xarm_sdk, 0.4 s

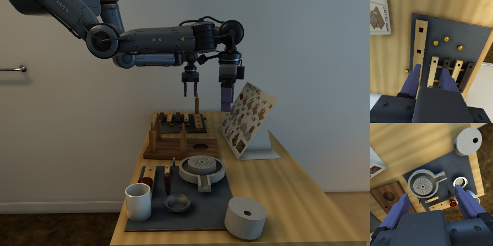R 631 -119 314, 0 0 -100, 0 -100 0, 94. L 369 514 192, 0 -1 -100, -97 -23 1, 44. Base. Camera 700 -951 528, -23 92 -32, 97 24 -1
right.set_servo_cartesian([631.0, -119.4, 313.9, -180.0, -0.1, 0.0])
right.set_gripper_position(850)
left.set_servo_cartesian([369.5, 513.9, 192.2, 179.7, -0.3, -76.8])
left.set_gripper_position(396)
base.move(0.0, 0.0, 0.0)

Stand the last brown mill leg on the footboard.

right.set_servo_cartesian([630.8, -119.4, 313.8, -180.0, 0.0, 0.0])
left.set_servo_cartesian([372.9, 611.8, 190.6, 179.9, 0.1, -75.5])
